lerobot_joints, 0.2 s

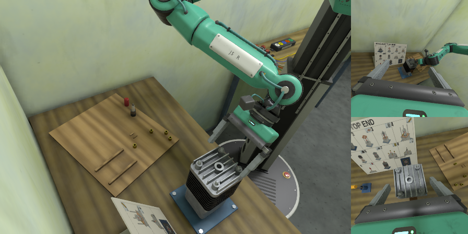R joints 37 49 -76 117 14 -91 -72, 494 -281 250, 45 -35 -82, -61 -79 0, 110. L joints 26 33 -21 113 -88 66 -24, 556 102 521, 18 -92 -34, -91 -29 29, 110. Torso joints 933. Camera 889 -359 754, -68 -12 -72, -29 95 11
{"right_j1.pos": 37.0, "right_j2.pos": 48.7, "right_j3.pos": -76.2, "right_j4.pos": 116.7, "right_j5.pos": 13.7, "right_j6.pos": -91.0, "right_j7.pos": -72.5, "right_grip.pos": 100, "left_j1.pos": 26.1, "left_j2.pos": 33.5, "left_j3.pos": -20.7, "left_j4.pos": 112.6, "left_j5.pos": -88.0, "left_j6.pos": 66.0, "left_j7.pos": -23.9, "left_grip.pos": 100, "t1.pos": 933.0}

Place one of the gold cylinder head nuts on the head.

{"right_j1.pos": 38.9, "right_j2.pos": 50.3, "right_j3.pos": -76.1, "right_j4.pos": 121.2, "right_j5.pos": 16.1, "right_j6.pos": -94.6, "right_j7.pos": -71.6, "right_grip.pos": 99, "left_j1.pos": 26.1, "left_j2.pos": 33.5, "left_j3.pos": -20.7, "left_j4.pos": 112.5, "left_j5.pos": -88.0, "left_j6.pos": 66.0, "left_j7.pos": -23.9, "left_grip.pos": 100, "t1.pos": 933.4}
